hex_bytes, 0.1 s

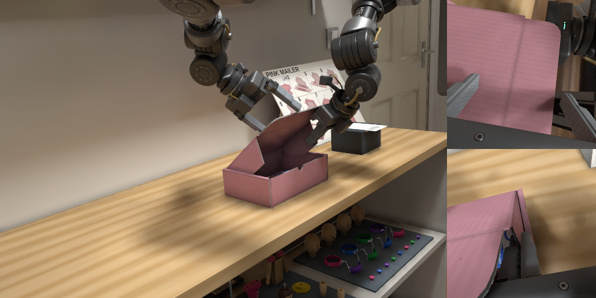R 207 276 1077, -49 72 49, 72 2 69, 2. L 114 195 987, 73 68 9, 58 -55 -60, 110. Base. Camera 384, -2 25 97, 100 9 0

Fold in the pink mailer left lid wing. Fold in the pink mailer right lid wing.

800800800800800800CCC7FD7FE80980080080000A800800800
